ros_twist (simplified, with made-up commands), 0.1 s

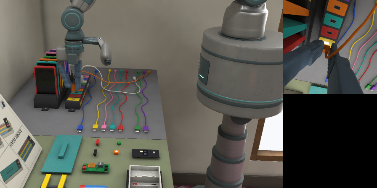R 641 70 82, 0 0 -100, -100 1 0, 15. Base. Camera 444 1160 539, -4 -91 -40, -100 2 4

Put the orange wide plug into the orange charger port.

twist: {linear: {x: -0.037, y: -0.160, z: 0.022}, angular: {x: -0.13, y: 0.09, z: 0.01}}
gripper: {position: 0.000}
cmd_vel: {linear: {x: 0.000, y: 0.000}, angular: {z: 0.00}}
